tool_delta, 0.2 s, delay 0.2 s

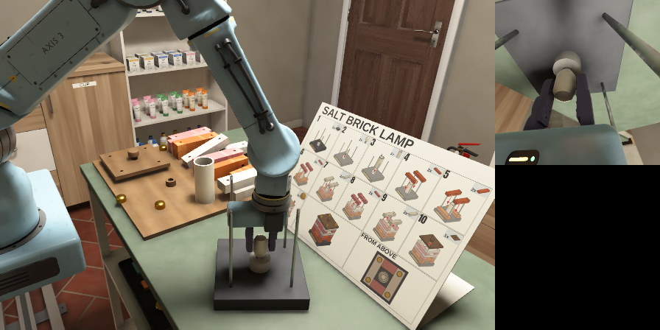R 48 461 569, -1 100 0, 100 1 9, 30. Base. Camera 544, 1 46 89, 100 -2 0

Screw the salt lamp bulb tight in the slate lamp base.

R510496500500500411499 B500500500
